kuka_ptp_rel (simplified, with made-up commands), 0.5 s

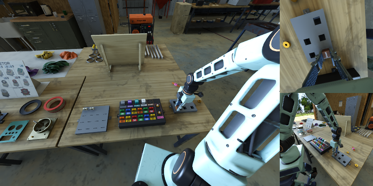R joints 21 29 24 122 -21 33 -95, 435 -4 46, 0 0 -100, -92 -40 0, 27. Torso joints 375. Base. Camera -7 159 657, 61 20 -77, 31 -95 0

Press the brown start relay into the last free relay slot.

PTP_REL {A1 0.64, A2 -2.96, A3 1.98, A4 -0.39, A5 2.19, A6 3.24, A7 -0.75}
GRIP(0.7)
